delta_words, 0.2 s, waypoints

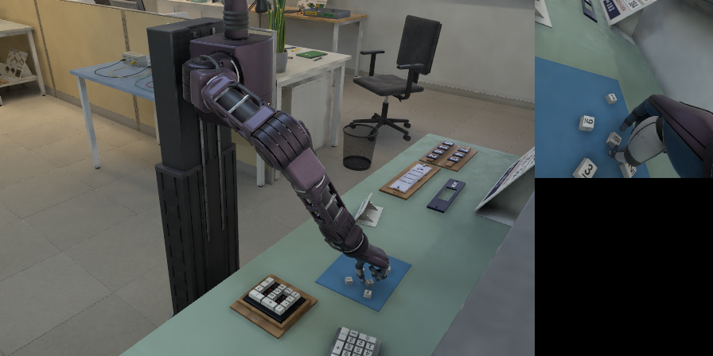R 256 718 840, 3 100 0, 99 -3 17, 13, tips 13 21 105, 13 58 105, 5 37 62, -8 34 55, -18 33 50. Base. Camera 1502, 0 47 88, 100 -1 0

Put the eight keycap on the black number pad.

R left 1 down 6 open 1t500500500i500500500m500500499r500500500l500500500
